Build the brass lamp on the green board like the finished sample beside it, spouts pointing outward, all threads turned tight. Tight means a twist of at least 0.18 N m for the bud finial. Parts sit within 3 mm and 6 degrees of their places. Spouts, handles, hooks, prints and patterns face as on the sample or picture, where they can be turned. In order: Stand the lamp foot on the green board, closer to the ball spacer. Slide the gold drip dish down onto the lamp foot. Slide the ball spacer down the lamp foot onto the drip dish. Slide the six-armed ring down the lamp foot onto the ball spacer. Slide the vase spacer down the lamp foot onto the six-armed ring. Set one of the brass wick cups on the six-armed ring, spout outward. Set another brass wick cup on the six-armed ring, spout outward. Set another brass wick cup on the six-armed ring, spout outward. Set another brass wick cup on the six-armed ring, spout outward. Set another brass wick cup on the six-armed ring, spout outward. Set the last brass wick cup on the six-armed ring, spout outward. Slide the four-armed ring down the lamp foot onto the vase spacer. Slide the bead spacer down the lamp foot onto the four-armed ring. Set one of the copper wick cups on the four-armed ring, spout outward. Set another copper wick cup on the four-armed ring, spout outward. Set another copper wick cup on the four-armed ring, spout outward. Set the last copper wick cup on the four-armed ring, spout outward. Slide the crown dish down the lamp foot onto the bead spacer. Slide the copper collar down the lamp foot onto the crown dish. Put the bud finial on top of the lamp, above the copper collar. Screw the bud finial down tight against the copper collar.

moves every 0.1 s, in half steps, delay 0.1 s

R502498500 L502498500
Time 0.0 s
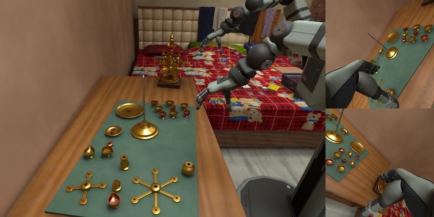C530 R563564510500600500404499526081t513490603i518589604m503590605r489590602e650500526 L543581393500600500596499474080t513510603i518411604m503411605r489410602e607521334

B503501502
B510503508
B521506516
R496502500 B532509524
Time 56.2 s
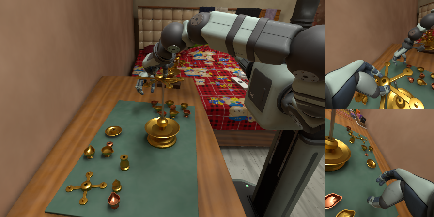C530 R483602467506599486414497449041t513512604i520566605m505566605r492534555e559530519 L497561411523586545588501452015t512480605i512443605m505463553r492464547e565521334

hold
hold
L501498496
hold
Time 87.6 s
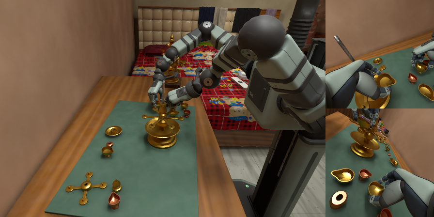C530 R496619472520597484437500422021t513515605i512561605m505537556r492534551e559540526 L511600432488586549598502522022t513485605i513437606m506462553r492464547e553520361

R486424448m500500498r500500498 Li500499500
R480422433 Lt500501500
R477426425500498500500m500500498r500501498 L501496496t500503500i500497500
R476430421 L503484493t500507500i501494500m500501503r500501502
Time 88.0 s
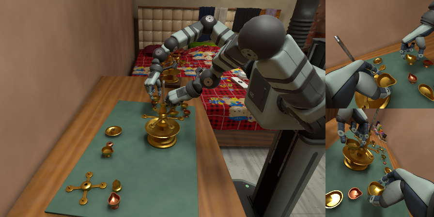C530 R492603460520597484438500422021t513515605i512561605m505537554r492534549e556533519 L511600431488586549598502522024t513486605i513435606m506462553r492464547e553520361

R476434419 L506470489t499508500i500492500m500501506r500502505
R477440417 L512458487500502500500t499506500m500502506r500502506
R478446413500502502500m500501499r500501499 L519452494500504500500m500500505r500501505
R476454409500506502500 L531456520500508500500t500501500m500500504r500500504
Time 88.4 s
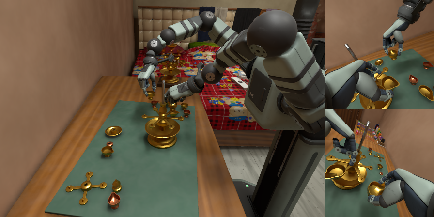C530 R487592445520597485438500422021t513515605i512561605m505537553r492535548e553529510 L513593430488586549598501521034t513493605i513428606m506464558r492466552e556518358

R477464407500506502500 L540466547500512500500m500499503
R482484418498506500500 L549486570500516500500
R486500431498506500500 L553506581500518500500e492498561
R493514453 L554532585500520498500m500500501
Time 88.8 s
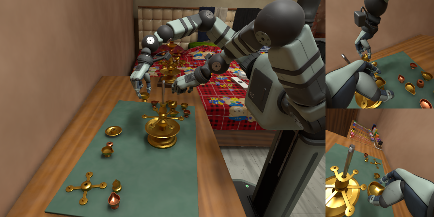C530 R482587424519597483434500425021t513515605i512561605m505538553r492536547e547528493 L523589443494586550600501510036t513494605i513428606m506463562r492466555e559513366

R499522474500502502500 L549552580500522498500
R502518489 L545564575500522500500
R504508497500502500500 L541570573500520500500
L537572574502518500500
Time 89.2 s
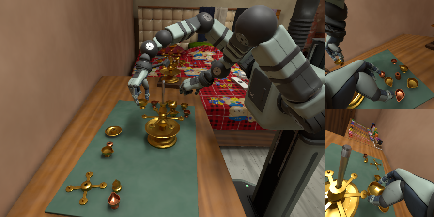C530 R482590421518597483433500425021t513515605i512561605m505538553r492536547e545529490 L532602459502587550600500494035t513494605i513428606m506463562r492466555e554519383

L528566570502516500500
L519556555
L511540533500504500500
L507522515
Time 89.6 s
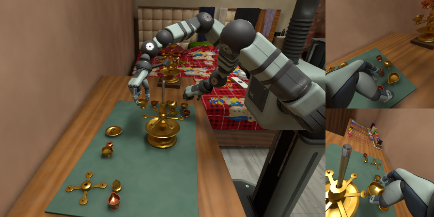C530 R482590421518597483433500426021t513515605i512561605m505538553r492536547e545529490 L536614471507587550599500487035t513494605i513428606m506463562r492466555e552527396

hold
hold
hold
hold
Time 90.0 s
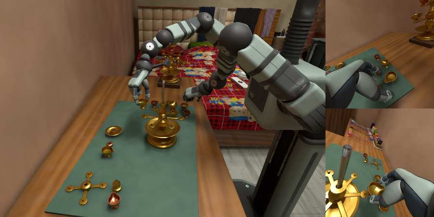C530 R482590421518597483433500426021t513515605i512561605m505538553r492536547e545529490 L537615472507586550599500486035t513494605i513428606m506463562r492466555e551528397

R505504495500498500500 L494502501
R508512490500494500500 L483508507
R508520488500494500500 L474516513
R506524489500494500500 L469522518e478534502
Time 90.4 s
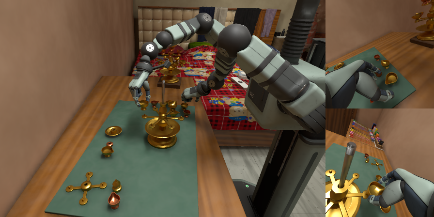C530 R483593420519597484435500424021t513515605i512561605m505538553r492536547e544530490 L533617474507587550599500486035t513494605i513428606m506463562r492466555e550530397

R507520493 L476530521e475546505
R505516495 L486536523t500499500e473556509
R504510499 L498534521t500495500i500503500e475556509
R504508499 L504528518e479550506
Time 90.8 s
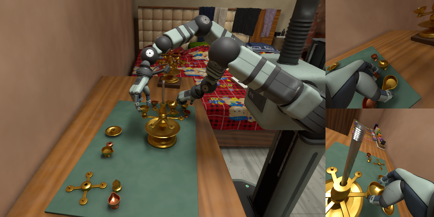C530 R483597419519597484437500423021t513515605i512561605m505538553r492536547e543532490 L529624479507587550599500486034t513493605i513428606m506463562r492466555e545541399

R502506502500506502500e495508507 L504520511e484540503
R503502504500510502500 L504514507t500496500i500503500e490528500
Lt500496500i500504500e494516499
L502500500
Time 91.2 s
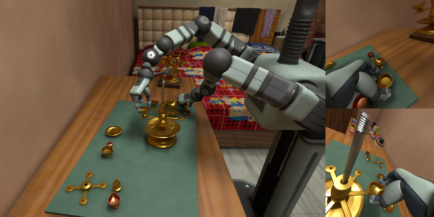C530 R483598420518597483433499426021t513515605i512561605m505538553r492536547e543533491 L530628481507587549599500486028t513488605i513431606m506463562r492466555e543546400

Lt500496500i500505500
Lt500496500i500505500
Li500506500
Lt500499500i500503500
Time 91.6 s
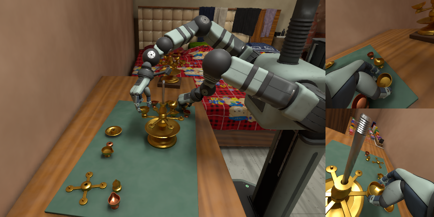C530 R483598420518597483433499426021t513515605i512561605m505538553r492536547e543532491 L530628481507587550599500486023t513485605i513436606m506463562r492466555e543547400

Lt500495499i501507499m500500498r500500499
Lt500494499m500500497r500500497
Lt500492499i501508499
Lt500492499m500500497
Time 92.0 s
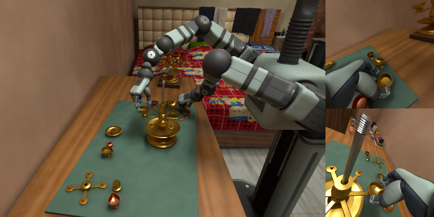C530 R483598420518597483433499426021t513515605i512561605m505538553r492536547e543532491 L530628481507587550599500486022t513485605i513438606m506463560r492466554e543547400

Lm500500497r500500498
Lt501492499r500500498
R504498497 Li500508498m500500497r500500498
Lr500500498
Lm500500498
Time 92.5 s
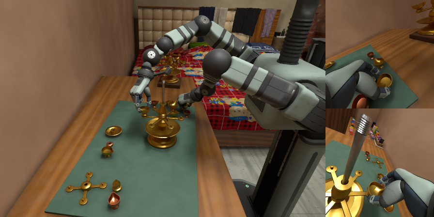C530 R483598420518597483433499426021t513515605i512561605m505538553r492536547e543532491 L530628481507587550599500486021t513485605i512438605m506463556r492466550e543547400

Lt501491499i501508499m500499498r500499498
R502500498 L502492498
R502504500t499510498 L502482498
R502506500t500505499i501495499 L506464491500502500500i501509498r500499499
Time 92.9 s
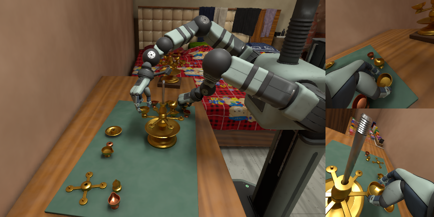C530 R483598420518597483433499426021t513515605i512561605m505538553r492536547e543532491 L530626481507587550599500486022t513484605i512437606m506462554r492465548e543546400

Rt501500500i500499500 L511448475500508500500t500491498i501510498m500500499
Rt501499500i500501500 L518432458500514500500
L524420444500518500500
Rt500499500i500501500 L528414437500520500500
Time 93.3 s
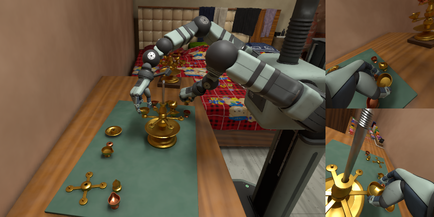C530 R483599420518597483433499426024t513514605i512563606m505538553r492536547e543533491 L533613473511587549598500478022t513485604i512438605m506462553r492464548e543536388

Rt500499500i500501500 L527414433500520500500
R502490500t500495500i500505500 L521418431500520500500e512466387
R500476502t500493500i500508500m500499504r500499504 L512422426500520500500
R497460507i500508500m500500505 L500424420500520500500
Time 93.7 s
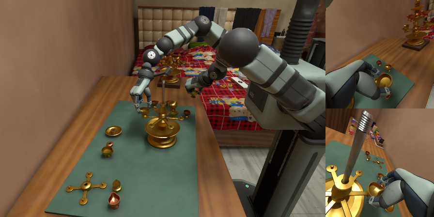C530 R483597420518597483433499426030t513510605i512567606m505538553r492536547e544532491 L537596459518587547593500464022t513485604i512438605m506462553r492464548e547527365

R495450515502500500500m500500505r500500505 L493428416500520500500
R496454533502500502500m500500505r500499505 L487436415500518500500
R504470558505498505500m500500504 L478438413500518500500
R510496580505494507500m500499504r500499503 L470444412500516500500
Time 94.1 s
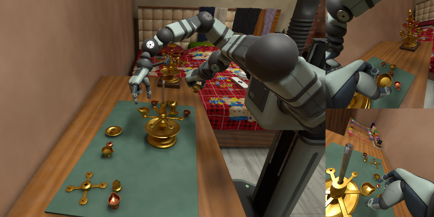C530 R482588427516598485434500425035t513506605i512572606m505537560r492534554e547528495 L534582440524586544588500452022t513485604i512438605m506462553r492464548e555527340

R510524590507488507500 L464448413500516500500e538532415
R508546590507484507500 L458454413500516500500
R506556580505482507500 L450462412500518500500
R505550564505484505500 L442474416498518500500
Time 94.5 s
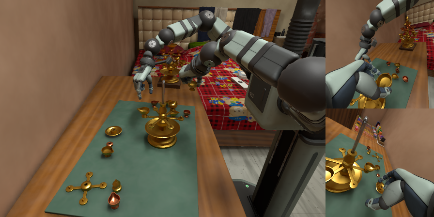C530 R483596445512599491442500419035t513506605i512572606m505536562r492534555e550529505 L525572421529586541581500442022t513485604i512438605m506462553r492464548e563533324

R501538547503488504500 L433486420498518500500
R501522526503494504500 L423502430500518500500
L415520443500518500500
R502500502500500500500 L412536456498516500500
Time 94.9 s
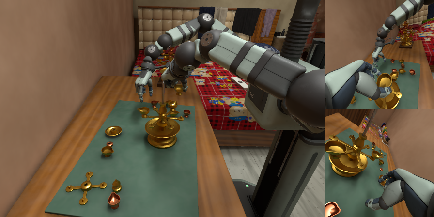C530 R483602452510599494446500416035t513506605i512572606m505536562r492534555e550531508 L509573406535586537573500431022t513485604i512438605m506462553r492464548e562536323

L412548469498514500500
L416556476500514500500
L425562482500512502500
L445558489500508502500
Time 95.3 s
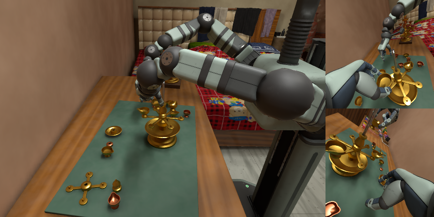C530 R483602452511599493446500416035t513506605i512572606m505536562r492534555e550531508 L493583401539586533566499425022t512485604i512438605m506462553r492464548e554538330

L471548496500506502500
L492532500
hold
L504502501
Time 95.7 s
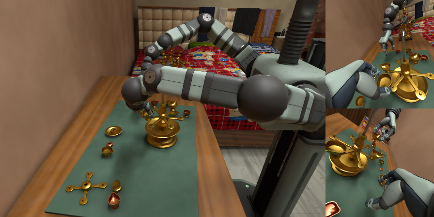C530 R483602452511599493446500416035t513506605i512572606m505536562r492534555e551531508 L487592400539586532563500422021t512485604i512438605m506462553r492464548e548543335

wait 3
R502500500 L502498500
R502500502 L502498502
hold
hold
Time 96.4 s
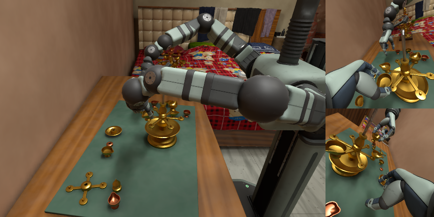C530 R483602452511599493446500416035t513506605i512572606m505536562r492534555e550531508 L487592400539586532563500422021t512485604i512438605m506462553r492464548e548543335

hold
hold
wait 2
L507504505
L514510509
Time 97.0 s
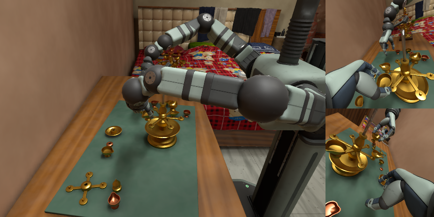C530 R483602452511599493446500416035t513506605i512572606m505536562r492534555e550531508 L488592400539586532563500422021t512485604i512438605m506462553r492464548e548543335

L517518513500502502500
L515520511
L510518508
L505514503
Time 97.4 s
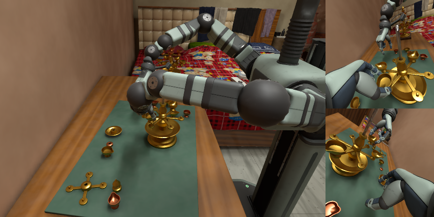C530 R483602452511599493446500416035t513506605i512572606m505536562r492534555e550531508 L490597402539587532562501422021t512485604i512438605m506462553r492464548e548545334

L502512500
L502510500
hold
hold
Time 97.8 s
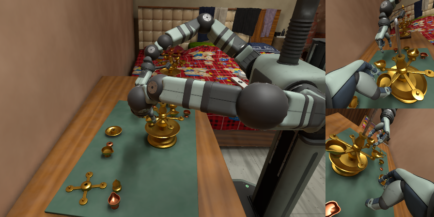C530 R483602452511599493446500416035t513506605i512572606m505536562r492534555e550531508 L490599402539587532562501422021t512485604i512438605m506462553r492464548e548546333

hold
L502502500
L502506500t500493499i502507499r500500499e493512504
L502506500t500498500i501502500r500500499
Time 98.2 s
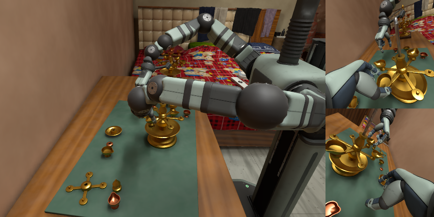C530 R483602452511599493446500416035t513506605i512572606m505536562r492534555e550531508 L490600402539587532562501422022t512485604i512438605m506462553r492464548e548547333

L502500500t500501500i500499500r500500501
L502498500498500500500r500500501
Lt500501500i499499500
Lt500501500
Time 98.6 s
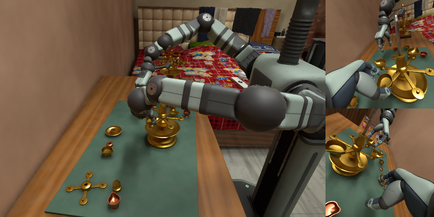C530 R483602452511599493446500416035t513506605i512572606m505536562r492534555e550531508 L490600402539587531562500422024t512486604i512436605m506462553r492464548e547547333

L502496500t500503500i500497500
L499484496t500506500i500493500m500501503r500501502
L494468491t500507500i500492500m500501506r500501504
L488454482i501494500m500501506r500501505
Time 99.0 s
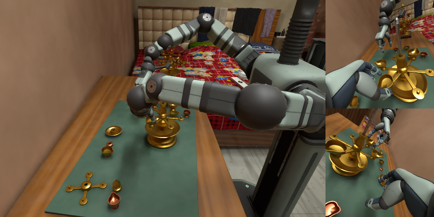C530 R483602452511599493446500416035t513506605i512572606m505536562r492534555e550531508 L489597401539587531562500422031t512491604i512431606m506463555r492465550e548545334

L486448472m500500505r500501504
L495456464m500500504r500501504
L504466460
L507482472
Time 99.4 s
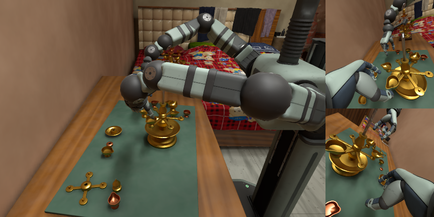C530 R483602452511599493446500416035t513506605i512572606m505536562r492534555e550531508 L487588395539587531563500422035t512494604i513428605m506464561r492466555e550541334

hold
hold
hold
hold
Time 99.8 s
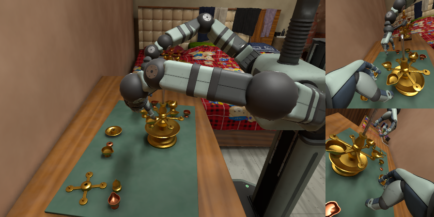C530 R483602452511599493446500416035t513506605i512572606m505536562r492534555e550531508 L487587393539587531562500422035t512494604i513428605m506464562r492466555e550540334

hold
R517494505500500502500 L500502500500496500500
R535492513503498504500 L494506501498488502500
R562488526503498505500e541482541 L486510501497480505500
R585486536505500507500e560478557 L480512502497472505500
